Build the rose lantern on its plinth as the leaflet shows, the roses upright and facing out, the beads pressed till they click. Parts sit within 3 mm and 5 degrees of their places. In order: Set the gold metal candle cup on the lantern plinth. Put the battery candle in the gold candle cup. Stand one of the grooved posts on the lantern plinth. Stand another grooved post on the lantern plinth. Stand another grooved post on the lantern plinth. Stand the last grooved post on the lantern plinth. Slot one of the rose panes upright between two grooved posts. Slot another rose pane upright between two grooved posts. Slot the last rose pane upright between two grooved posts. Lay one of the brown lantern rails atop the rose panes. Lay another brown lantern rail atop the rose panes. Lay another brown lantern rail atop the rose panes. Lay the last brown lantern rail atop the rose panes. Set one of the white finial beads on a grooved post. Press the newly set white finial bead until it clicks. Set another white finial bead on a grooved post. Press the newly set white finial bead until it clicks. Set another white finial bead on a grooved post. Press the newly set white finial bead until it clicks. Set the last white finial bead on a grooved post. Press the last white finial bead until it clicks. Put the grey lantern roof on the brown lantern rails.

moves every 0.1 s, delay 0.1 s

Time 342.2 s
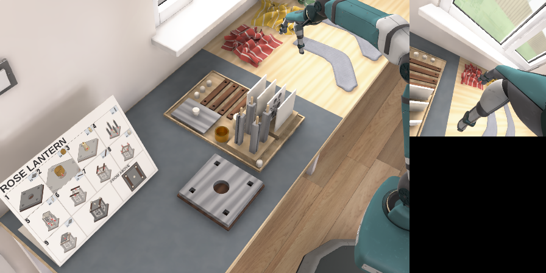C550 R573733550500600500457500590096t515488623i521606624m504606625e626670446

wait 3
Re500497500
hold
R500501500e499493501
Re499491502
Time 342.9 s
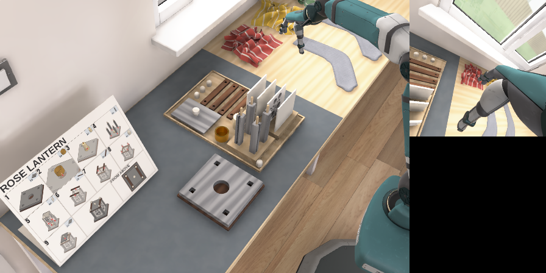C550 R573733549500600500457500590096t515488623i521606624m504606625e626668446

Re499489502
Re499490502
Re499488502
Re499487502
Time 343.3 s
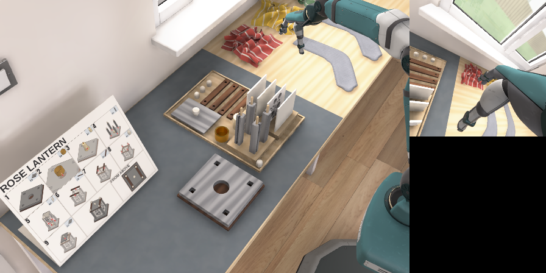C550 R573733550500600500457500590096t515488623i521606624m504606625e626664447

Re499486503
Re498485503
Re498484504
Re498483505
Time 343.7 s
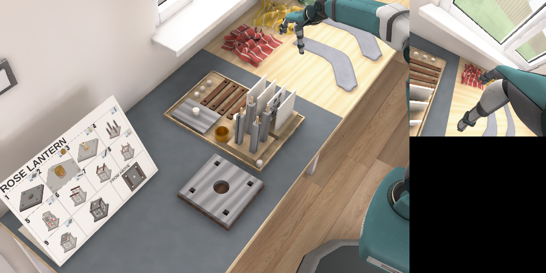C550 R573733550500600500457500590096t515488623i521606624m504606625e625657448

R500501500e498483505
Re498483505
Re497483505
Re497483506
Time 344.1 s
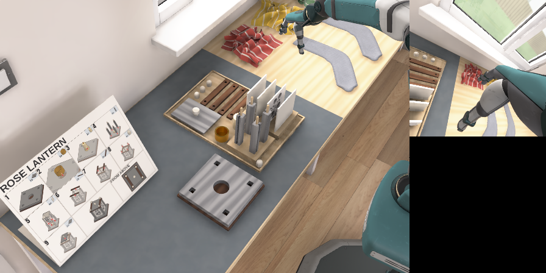C550 R573733550500600500457500590096t515488623i521606624m504606625e624650450

Re497483506
Re497483506
Re497483507
Re497483507
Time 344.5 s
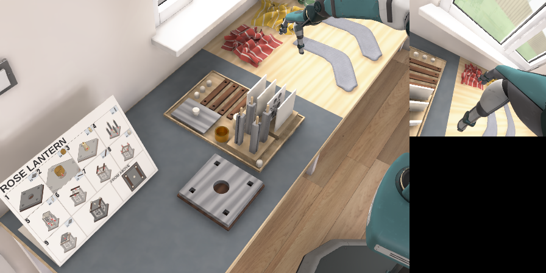C550 R573733550500600500457500590096t515488623i521606624m504606625e623643453

Re497484507
Re497485507
Re497485507
Re496485508
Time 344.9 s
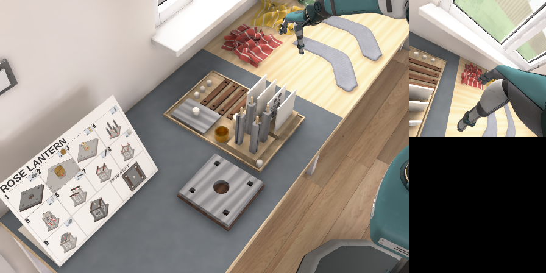C550 R573733550500600500457500590096t515488623i521606624m504606625e621637456

Re496485508
Re496485508
Re496486508
Re496486508
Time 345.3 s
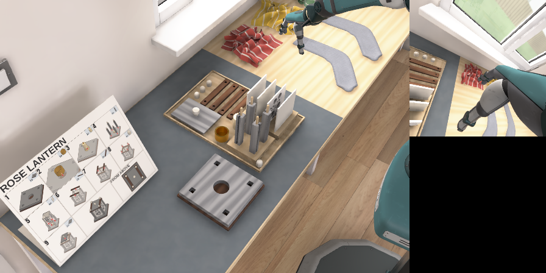C550 R573733550500600500457500590096t515488623i521606624m504606625e620631460

Re496487509
R500499500e496487509
Re496487509
Re496487509
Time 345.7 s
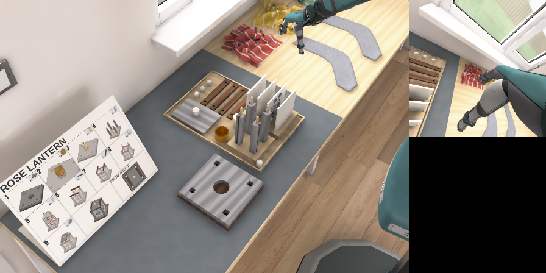C550 R573733550500600500457500590096t515488623i521606624m504606625e618625463

Re496488509
Re496490508
Re497492507
Re498493505
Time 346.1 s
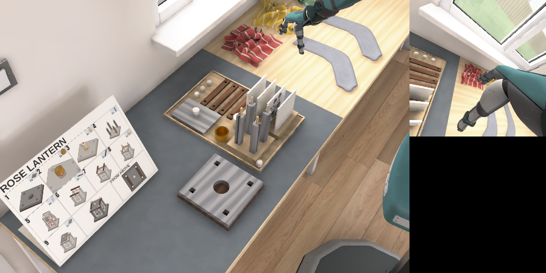C550 R573733550500600500457500590096t515488623i521606624m504606625e616621467

Re498494504
R500499500e498494504
Re498495503
hold
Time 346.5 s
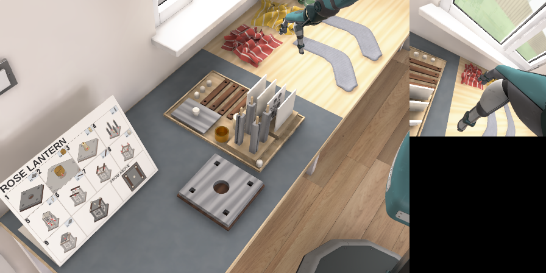C550 R573733550500600500457500590096t515488623i521606624m504606625e615619469

Re499497502
hold
hold
hold
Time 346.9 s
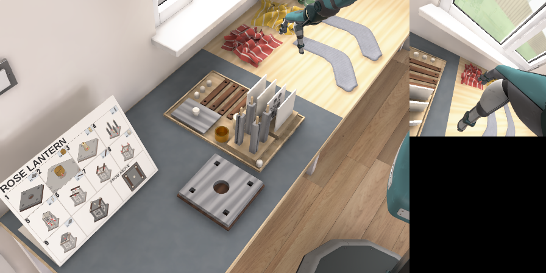C550 R573733550500600500457500590096t515488623i521606624m504606625e615618469

hold
R502495500
R506490501
R516487505501501499500
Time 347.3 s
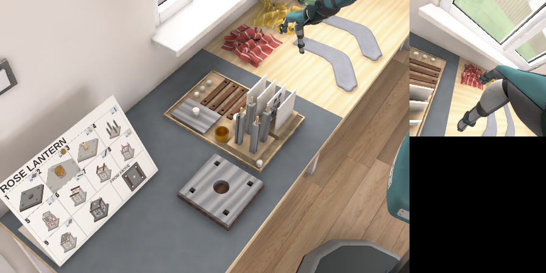C550 R574731550500600500457500590096t515488623i521606624m504606625e616617468

R528487508501501497500
R538488512502502496500
R543489514502502496500
R546491514502502496500
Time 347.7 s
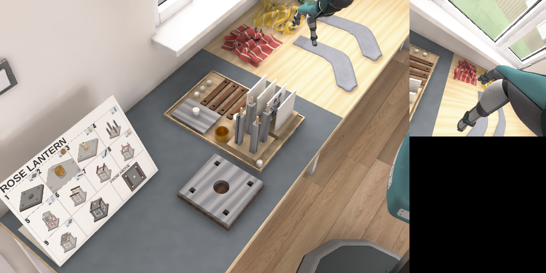C550 R588727554505600503459499591096t515488623i521606624m504606625e622614468

R547492514502502495500
R548493514502502495500
R548494514502502495500
R544494514501502496500
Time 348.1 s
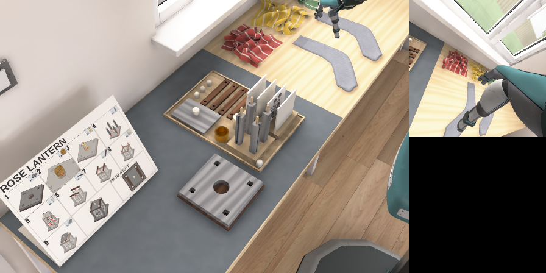C550 R607724560512599506462499592096t515488623i521606624m504606625e630612468

R538495512501502496500
R527496509501501497500
R518498505
R509499502
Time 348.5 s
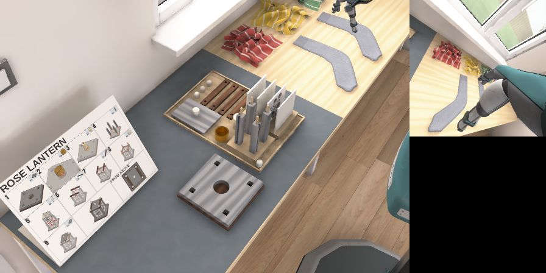C550 R618722564516599506464500593096t515488623i521606624m504606625e634612469

hold
R501500500500500500500
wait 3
Ri501500500m501500500
Ri502500500m502500500
Ri502500500
hold
hold
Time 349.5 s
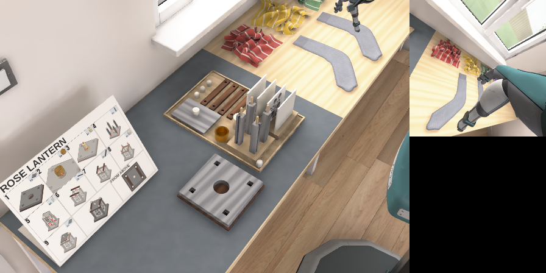C550 R619722564516598506464500593096t515488623i523606624m506606625e634612469

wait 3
B500500504
B500500512
B500500522
B500500531
R499499500 B500500539
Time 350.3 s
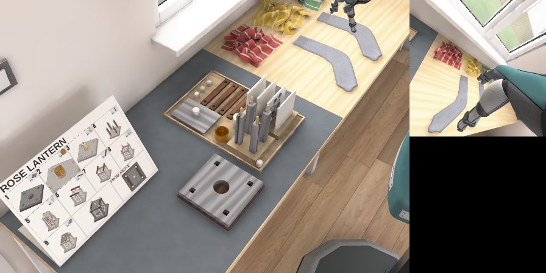C550 R613722563516598507460500592096t515488623i523606624m506606625e631612468

B500500547
B500500555
R500500499 B500500562
B500500568
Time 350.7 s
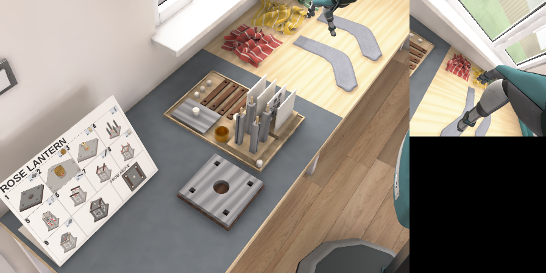C550 R590722555515599509447500585096t515488623i523606624m506606625e621612463

B500500573
R499500500 B500500577
B500500580
B500500583
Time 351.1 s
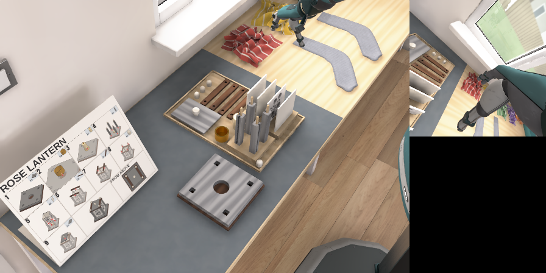C550 R559722537512599512430500572096t515488623i523606624m506606625e609612454

B500500585
R500500499 B500500586
B500500586
B500500585
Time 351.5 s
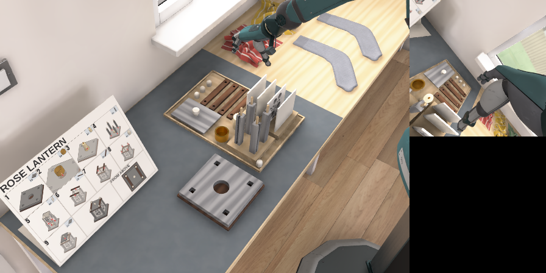C550 R529722509509599515415500552096t515488623i523606624m506606625e597612441

B500500582
B500500578
B500500574
B500500569
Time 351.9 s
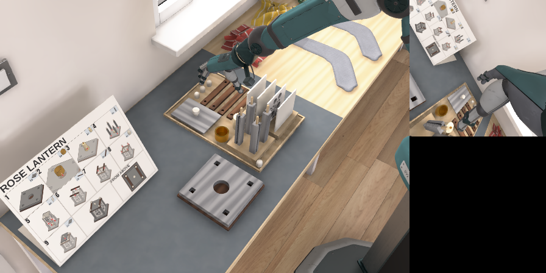C550 R508722476505599516405500531096t515488623i523606624m506606625e590612426

R500499500 B500500563
B500500557
R500500501 B500500550
B500500541
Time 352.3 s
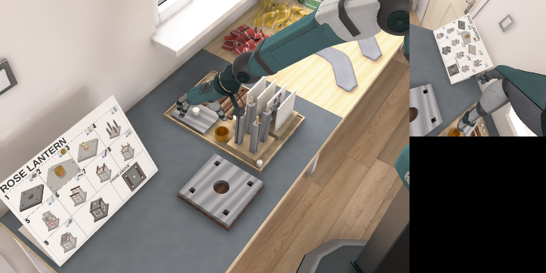C550 R497722449502598517401500513096t515488623i523606624m506606625e587612415

B500500533
R500500500 B500500524
B500500515
R501500501 B501500506
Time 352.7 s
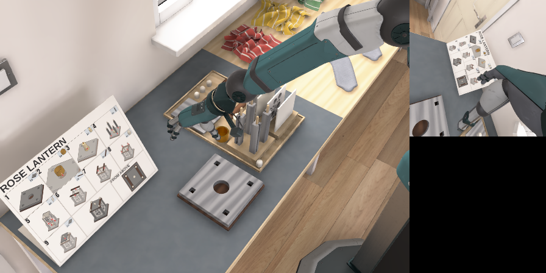C550 R493722435501598517400500505096t515488623i523606624m506606625e586612410

B505500501
B514500499
B525500499
B536500500
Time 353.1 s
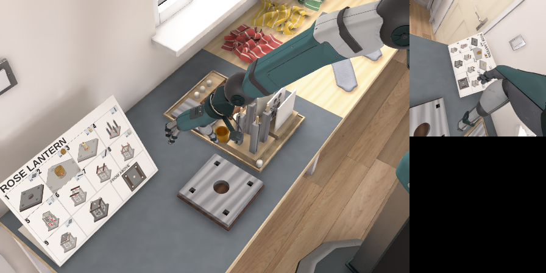C550 R491722432500599517400500504096t515488623i523606624m506606625e582612407

R498501499 B546500500
B554500499
B560500499
B565500499
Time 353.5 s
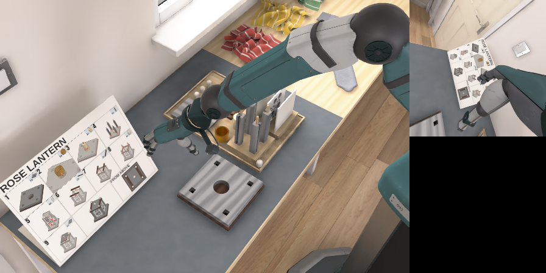C550 R475722420501598517400500504096t515488623i523606624m506606625e565612394

B568500500
B571500499
B570500499
B569500499
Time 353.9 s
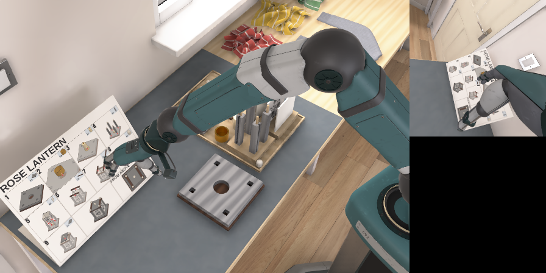C550 R451722404501598517400500504096t515488623i523606624m506606625e541612377

B565500500
B560500500
B553500500
B545500500
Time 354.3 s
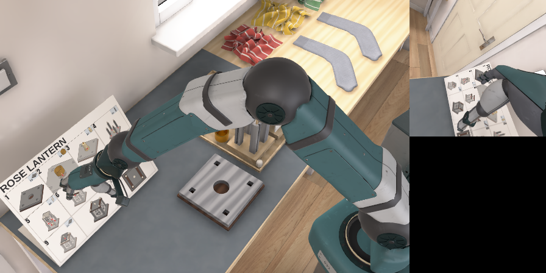C550 R430722388501598517400500505096t515488623i523606624m506606625e521612362

B536500500
B526500499
B516500499
hold
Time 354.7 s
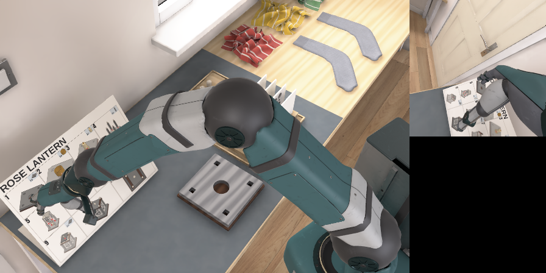C550 R419722380501598517400500505096t515488623i523606624m506606625e511612355

hold
hold
hold
hold
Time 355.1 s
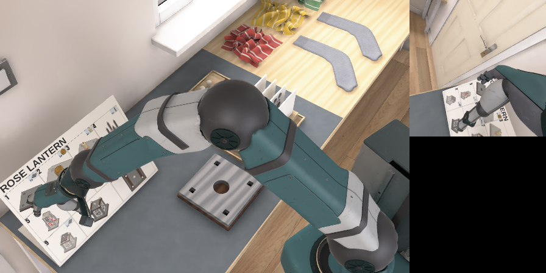C550 R418722380501598517400500505096t515488623i523606624m506606625e511612355

R504501505500501500500t500509501i500488501m500491500
R510502512500503500500t500511501i500485501m500488500
R518504522500505500500t500514501i501487500m500488500
R525505531500507500500t500512500i501491500m500488500
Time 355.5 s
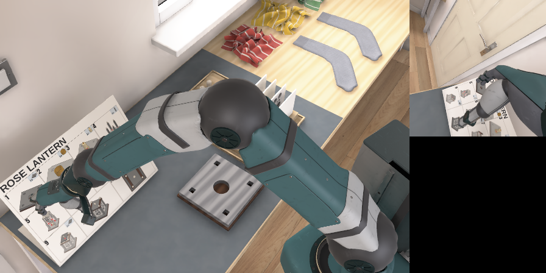C550 R421723383501599517400500507082t515497624i523592625m506597625e513611357

R532507538500509500500t500505500m500494500
R535507542500510500500t500505500m500495500
R536507544500510500500m500499500
R536507545500510500500t500510500i499496500m500496500
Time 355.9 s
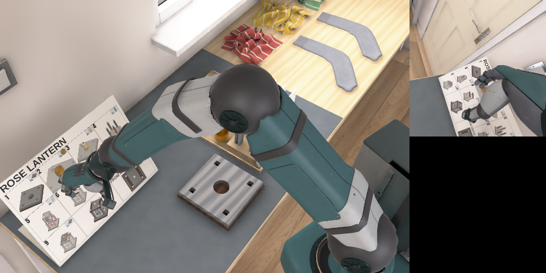C550 R434725399503599517402500520066t515506624i524586626m506588625e517609363

R536508545500511499500t500503500i499499500m500498500
R536508545500511499500t500509500i499495500m500494500
R536508545501511500500t500497500i500502500m501499500
R537508545501511500500
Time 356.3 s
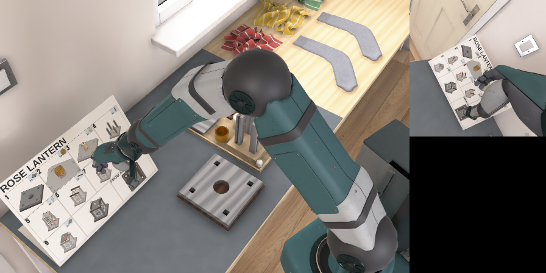C550 R448729417506599516406500535054t515514625i523582626m506584625e522609371

R538508545500511499500m500502500
R537507545500511500500
R537507545501511500500
R537508545501511500500t500499500
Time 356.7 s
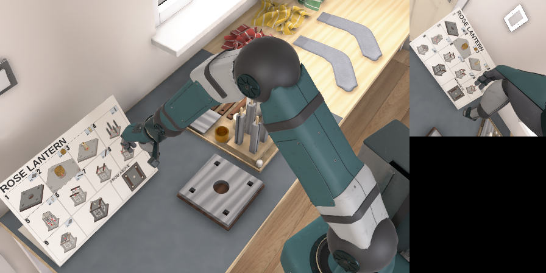C550 R463732435508599515413500550061t515509625i523585626m506585625e526611379

R537508545500511500500
R537508545500511500500
R537507544500510500500
R538507544500510499500
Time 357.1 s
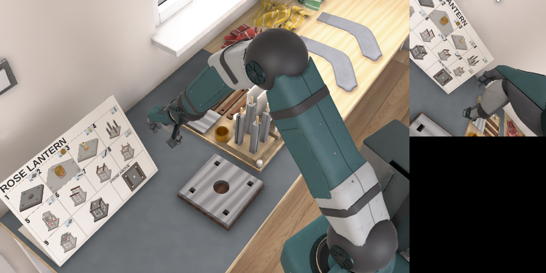C550 R477735453511599513423500563062t515508625i523585626m506585625e531615388

R538507544500510500500
R537508544501510500500
R537508544501510500500
R537509544501509500500
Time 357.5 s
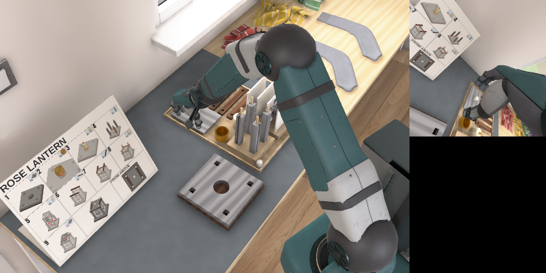C550 R492739471513599511433500574062t515508625i523585626m506585625e537620397

R536513543501509500500
R535518540500508500500
R531524535500507500500
R526528530501506500500
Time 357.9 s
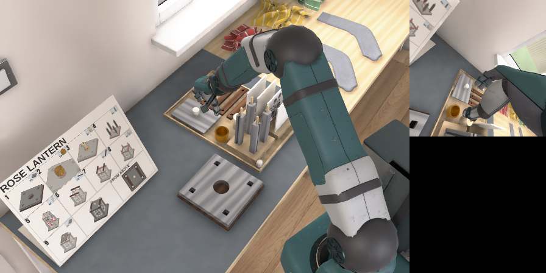C550 R506745488514599509443501582062t515508625i523585626m506585625e542630407

R520531523501504500500
R515532517501503500500
R510533512501502500500
R508534508
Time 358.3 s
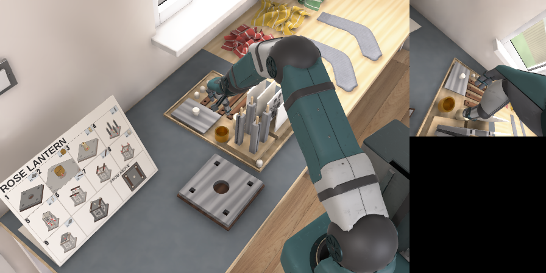C550 R514758497515599509448500585062t515508625i523585626m506585625e543642414

R505536505500501500500
R503535503
R501528501
R500519500
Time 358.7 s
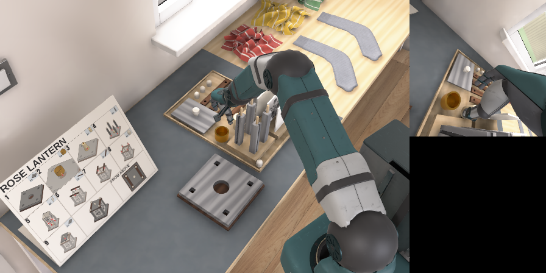C550 R515772500515599508449501586062t515508625i523585626m506585625e543654418

R500509500
R500503500
R500500500
hold
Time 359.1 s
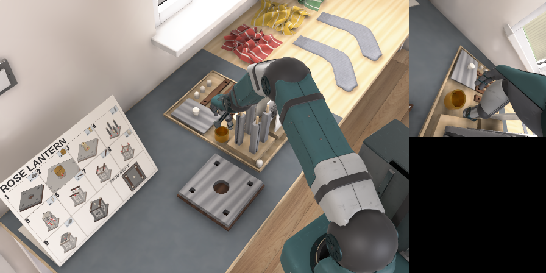C550 R515776500515598509449500586062t515508625i523585626m506585625e543656418

R500500499
R498503496
R496507493501499500500
R496514492
R497520493
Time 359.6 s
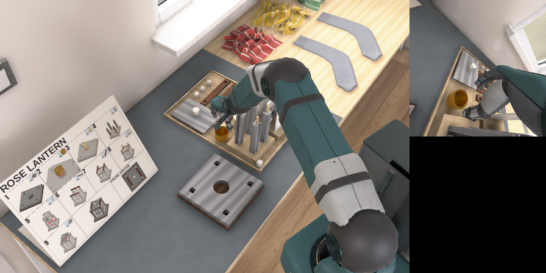C550 R514778498515598510448500585062t515508625i523585626m506585625e542657418

R498522495500500500500
R499519498t500505500i500496500m500495500
R500514499
R500511500i500496500m500495500
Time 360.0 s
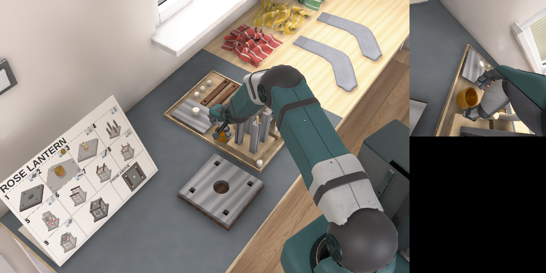C550 R514786496515598509447500585058t515510625i523584626m506583625e541664419

R499505500t500504500i500495500m500495500
Rt500504500i500495500m500495500
Rt500504500i500495500m500495500
R500500500t500504500i500495500m500495500
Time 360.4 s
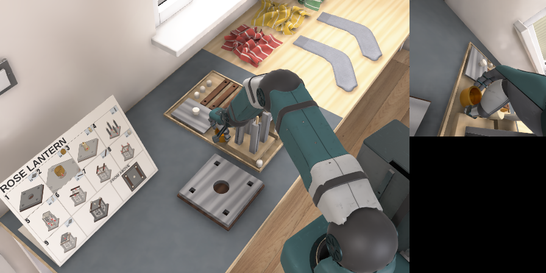C550 R514788496515598510447500585047t515515625i523578626m506577626e541665419

Rt500499500i500495500m501500500
Rt500501500i500499500m500499500
Rt500507499i500498499m500497499
Rt501513498i500496499m500494498
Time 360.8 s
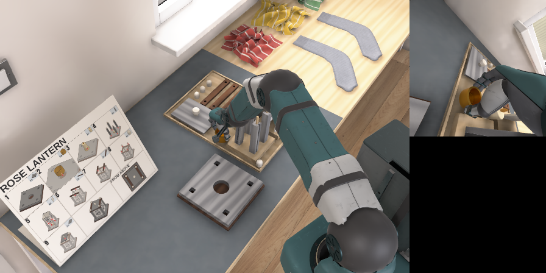C550 R514788496515598510447499585045t515515625i524575626m506575626e541665419

Rt501515498i500494499m500493498
Rt501513498
R500499500t501514498i499493499m500492498
R500493499500500500500
R500487495
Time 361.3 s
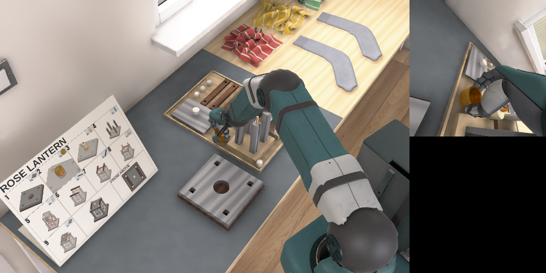C550 R514788496515598510447500585043t516517624i524575625m507575625e541664419

R499481481500499500500
R499480465500498500500
R498483453500497500500
R498488447500496500500
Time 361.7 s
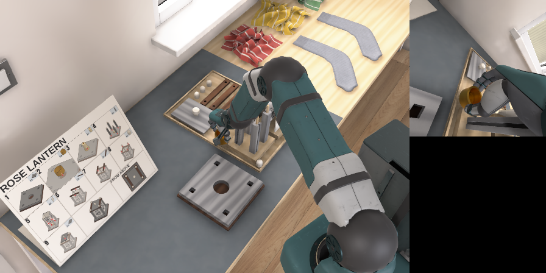C550 R513780483514598511445499584043t516517624i524575625m507574625e540651416

R498493444499496500500
R498496443499495500500
R497498443499495500500
R497499444499495500500
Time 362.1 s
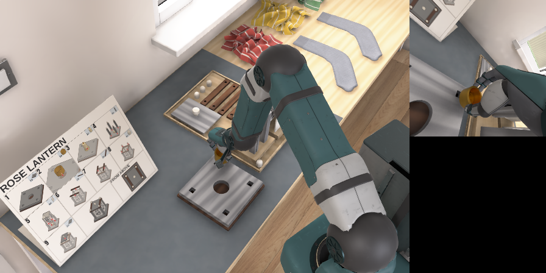C550 R513778460513598512440499580043t516517624i524575625m507574625e536641411

R498501449499495500500
R498503458500495500500
R498506471
R498508482499498500500
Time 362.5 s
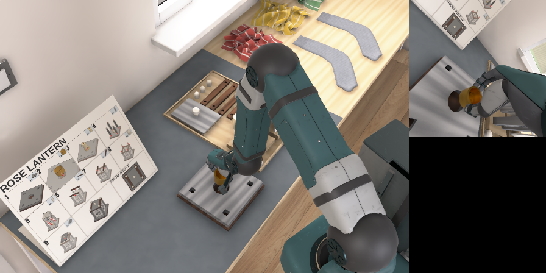C550 R513779443512598513435498576043t516517624i524575625m507574625e532639408

R499506492
hold
R500500500
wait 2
R499502501
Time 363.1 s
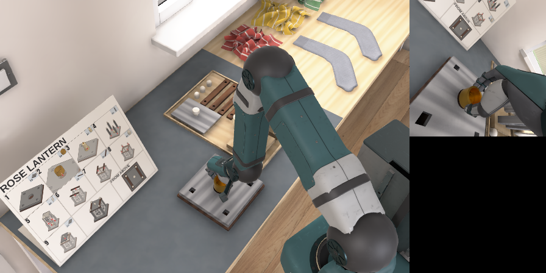C550 R513780441512599512435499576043t516517624i524575625m507574625e531640408

R499504501
R499506501
R500507500
R500508500
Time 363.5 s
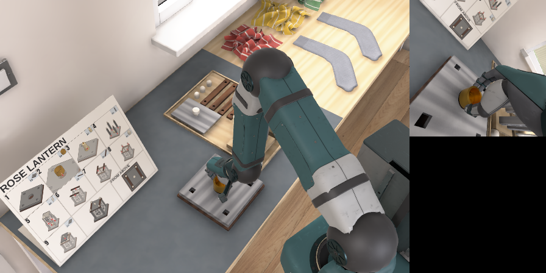C550 R512783441512599512434499576043t516517624i524575625m507574625e531643409

R500509500
R500509500
R500508500
R500504500
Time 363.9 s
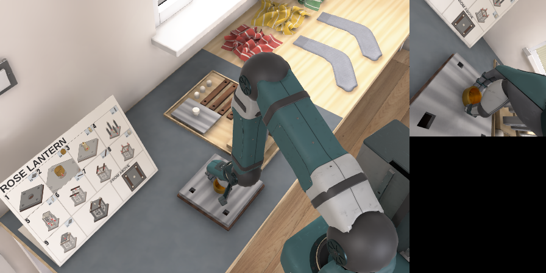C550 R512787441512599512434499576043t516517624i524575625m507574625e530646410

hold
hold
Rt500511498i499495499m500495499
Rt500504500i500498500m500498500
Rt500499500i500501500m500501500
